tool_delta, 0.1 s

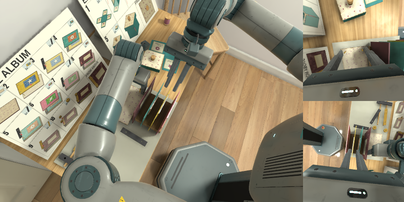R 143 553 322, -14 95 -27, -89 0 46, 20. L 13 693 388, 7 98 16, 91 0 -42, 88. Base. Camera 732, 12 90 42, 99 -13 0

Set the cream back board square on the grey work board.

R500500500500500500500 L500500500500500500483 B500500500
